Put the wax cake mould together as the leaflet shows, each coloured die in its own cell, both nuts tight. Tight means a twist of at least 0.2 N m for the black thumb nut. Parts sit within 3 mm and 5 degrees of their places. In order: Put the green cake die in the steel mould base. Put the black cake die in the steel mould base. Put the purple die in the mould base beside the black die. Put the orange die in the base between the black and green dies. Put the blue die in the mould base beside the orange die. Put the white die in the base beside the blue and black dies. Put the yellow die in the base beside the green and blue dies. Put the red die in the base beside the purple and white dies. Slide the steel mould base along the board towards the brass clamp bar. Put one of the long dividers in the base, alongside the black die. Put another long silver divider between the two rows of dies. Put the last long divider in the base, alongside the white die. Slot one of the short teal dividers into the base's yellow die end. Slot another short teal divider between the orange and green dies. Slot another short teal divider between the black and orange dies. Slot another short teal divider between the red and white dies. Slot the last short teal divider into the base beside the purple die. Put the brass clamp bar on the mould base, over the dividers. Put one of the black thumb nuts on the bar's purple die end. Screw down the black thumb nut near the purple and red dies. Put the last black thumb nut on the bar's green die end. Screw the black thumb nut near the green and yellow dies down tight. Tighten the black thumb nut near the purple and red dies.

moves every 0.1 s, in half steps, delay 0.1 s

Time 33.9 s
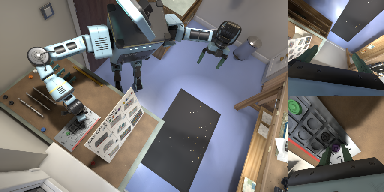C565 R439777320500600500454500589033e394686371 L627676381493594467598500480110e662680444

R496488502500502500500
R490468507501506498500
R473460517503514500509
R451466534504524501500
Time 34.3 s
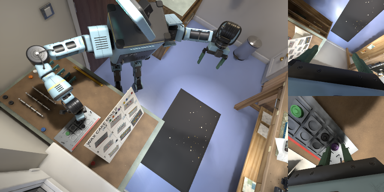C565 R437772321500600500457500590033e392687374 L627676381493594467598500480110e662680444

R435480547504532501500e454596588
R431490549504534501500e469600588
R428496549505536503500e482590583
R429498548507536505500
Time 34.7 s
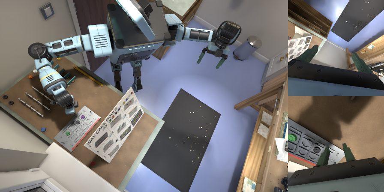C565 R424768331500600503479497598042e384705392 L627676381493594467598500480110e662680444

R428500549507536505500
R427502551507536505500
R428502549507536505500e499528563
R429500548504536505500e495502558
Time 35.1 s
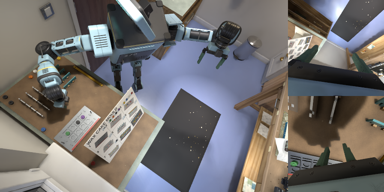C565 R408768342499600508507492599042e383720408 L627676381493594467598500480110e662680444

R429500548504536505500e493486559
R431502549505536506500e496490554
R432500547505536506500e496482551
R429500548505534506500e499488546
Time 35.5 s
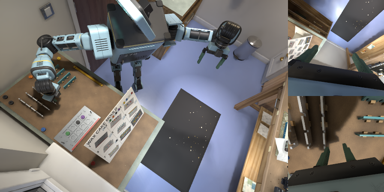C565 R393768352498599511534490594042e382719421 L627676381493594467598500480110e662680444

R429500548505534506500e503498544
R430500546504536505500
R431502549505536506500
R431500549504534508500
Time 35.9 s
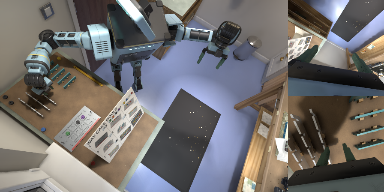C565 R377768363498599515558489581042e382718430 L627677381493594467598500480110e662680444

R431502549504534508500
R429502548504536508500
R430500546504534508500
R432500547504534508500
